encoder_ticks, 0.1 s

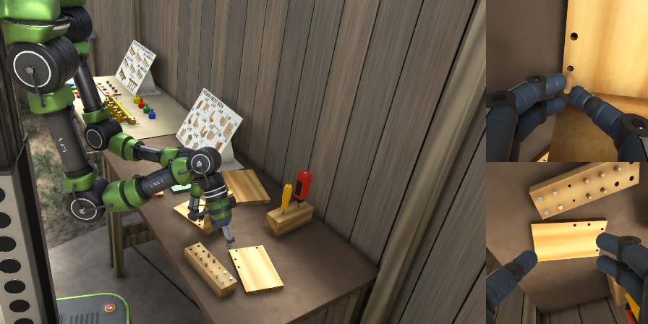R joints 17 6 118 -22 -96 -119, 509 -363 1064, 22 18 -96, -18 97 14, 55, tips 0 -37 145, 12 35 147, -12 35 146. L joints -40 13 82 -33 -79 -104, 504 -73 916, 1 -14 -99, 84 53 -6, 1, tips 0 10 145, 12 -9 147, -12 -8 146. Torso joints 759. Base. Camera 257 -1195 1781, 28 83 -48, 96 -26 11
2244,2113,3388,1792,955,692,55,0,-37,145,12,35,147,-12,35,146,1595,2201,2985,1671,1150,869,1,0,10,145,12,-9,147,-12,-8,146,759,0,0,2048

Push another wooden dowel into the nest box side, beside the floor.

2244,2113,3388,1793,954,692,55,0,-37,145,12,35,147,-12,35,146,1598,2199,2983,1676,1159,872,0,0,9,145,12,-8,146,-12,-8,146,759,0,0,2048
